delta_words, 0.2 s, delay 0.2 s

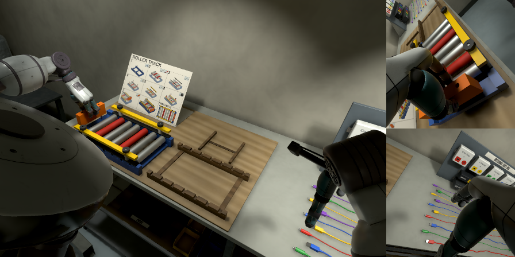R 342 475 376, 0 100 0, 72 0 70, 119, tips 21 -14 152, 30 130 154, 6 130 155. L -473 677 1023, 3 98 21, -87 -8 49, 23, tips 21 -37 153, 30 -79 155, 6 -81 154. Base. Camera 795, 3 59 81, 100 -6 0

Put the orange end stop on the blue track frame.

R right 0t500500500 L left 1 down 9 tipright 1 close 15t503478493i500518494m500508497 B500500500
